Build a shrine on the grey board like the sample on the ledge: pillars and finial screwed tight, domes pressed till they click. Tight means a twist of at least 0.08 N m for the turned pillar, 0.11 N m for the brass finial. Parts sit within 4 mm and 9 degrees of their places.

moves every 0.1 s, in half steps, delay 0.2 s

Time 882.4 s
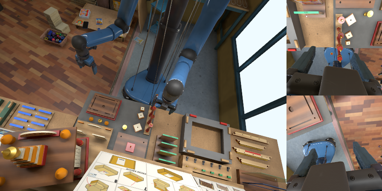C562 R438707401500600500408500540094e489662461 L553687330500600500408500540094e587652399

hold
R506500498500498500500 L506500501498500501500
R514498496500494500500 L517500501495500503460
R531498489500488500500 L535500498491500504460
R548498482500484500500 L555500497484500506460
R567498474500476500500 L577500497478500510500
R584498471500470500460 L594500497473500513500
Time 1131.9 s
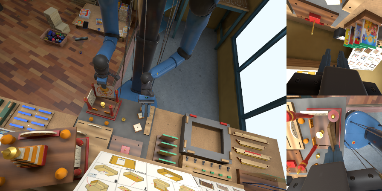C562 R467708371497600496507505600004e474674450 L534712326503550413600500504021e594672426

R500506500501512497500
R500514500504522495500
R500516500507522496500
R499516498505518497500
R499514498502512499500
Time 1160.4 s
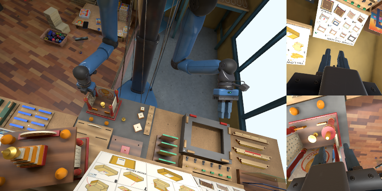C562 R444719362500600500403500525047e472675436 L617649307503550413600500504021e583674406

R500506500
R500516500
R500526500
R500532500
R501526502
R501516502
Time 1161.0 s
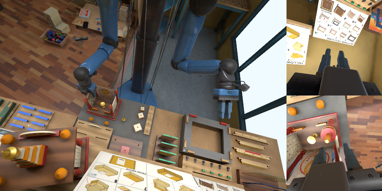C562 R444722362500600500403500525047e472675436 L617649307503550413600500504021e583674406

R500508500
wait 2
R500500500500500500460
R500500500500500500460
R500498500500500500460
hold
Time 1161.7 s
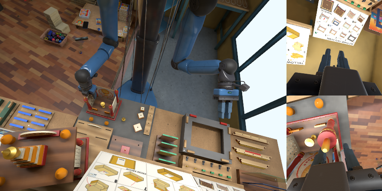C562 R444726362500600500403500525047e473675437 L617649307503550413600500504021e583674406

R500500500500500500461
hold
hold
hold
hold
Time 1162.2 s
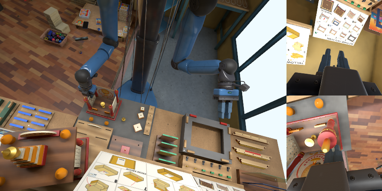C562 R444726362500600500403500525004e473675437 L617649307503550413600500504021e583674406

hold
hold
hold
R500500500500500500510
R500500500500500500506
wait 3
